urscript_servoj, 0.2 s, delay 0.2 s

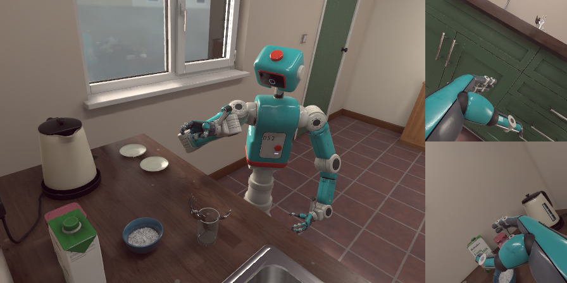R joints 61 54 -32 122 -17 -100 139, 404 -298 1174, 98 -21 4, -22 -97 11, 43, tips 10 4 82, 16 57 83, 5 57 83, -6 26 44, -14 26 39. L joints 4 33 -49 50 -5 62 110, 216 100 715, -7 -99 -10, -100 7 2, 63, tips 10 8 81, 14 -69 82, 3 -70 83, -8 -70 80, -19 -69 68. Torso joints 342. Camera 1059 -255 1497, -89 1 -46, -2 100 6
servoj([1.0665, 0.9351, -0.5570, 2.1275, -0.3003, -1.7441, 2.4332]) # right
rq_move(81) # right
set_thumb([0.010, 0.004, 0.082]) # right
set_index([0.016, 0.057, 0.083]) # right
set_middle([0.005, 0.057, 0.083]) # right
set_ring([-0.006, 0.026, 0.044]) # right
set_little([-0.014, 0.026, 0.039]) # right
servoj([0.0776, 0.5774, -0.8501, 0.8789, -0.0911, 1.0898, 1.9179]) # left
rq_move(0) # left
set_thumb([0.010, 0.008, 0.081]) # left
set_index([0.014, -0.069, 0.082]) # left
set_middle([0.003, -0.070, 0.083]) # left
set_ring([-0.008, -0.070, 0.080]) # left
set_little([-0.019, -0.069, 0.068]) # left
set_torso([0.342])

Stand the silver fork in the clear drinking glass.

halt
